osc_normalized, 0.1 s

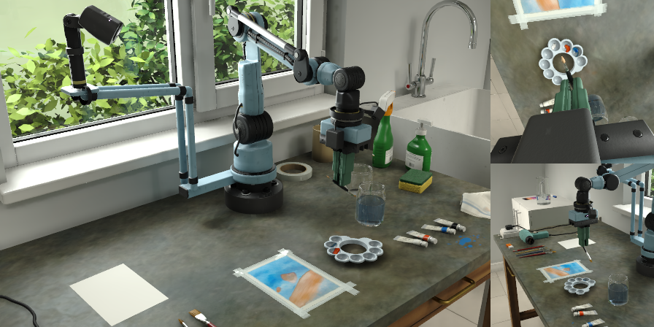R 323 -18 176, 0 -3 -100, -100 -9 0, 5. Camera 1047 -846 637, -73 57 -36, 62 78 -2

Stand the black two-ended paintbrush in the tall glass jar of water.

[-0.035, 0.128, 0.032, -0.101, -0.011, 0.016, 1.00]
